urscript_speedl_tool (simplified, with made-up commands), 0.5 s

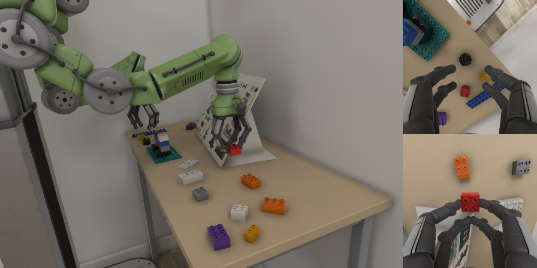R 63 269 714, 1 100 0, -94 1 -35, 24, tips 18 -19 146, 18 22 146, -18 6 146, -18 -3 146. L -259 287 1067, 0 100 0, -91 0 40, 50, tips 19 33 146, 18 -33 146, -18 -33 146, -18 33 146. Base. Camera 363, -2 31 95, 100 8 0

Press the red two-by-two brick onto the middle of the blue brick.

right: speedl(in_tool([-0.193, 0.099, -0.023, 0.00, 0.00, -0.09]), a=5)
right: rq_move(235)
right: set_thumb([0.000, 0.000, 0.000])
right: set_index([0.000, 0.000, 0.000])
right: set_middle([0.000, 0.000, 0.000])
right: set_ring([0.000, 0.000, 0.000])
left: speedl(in_tool([0.000, 0.000, 0.000, 0.00, 0.00, 0.00]), a=5)
left: rq_move(153)
left: set_thumb([0.000, 0.000, 0.000])
left: set_index([0.000, 0.000, 0.000])
left: set_middle([0.000, 0.000, 0.000])
left: set_ring([0.000, 0.000, 0.000])
set_base([0.000, 0.000, 0.000])
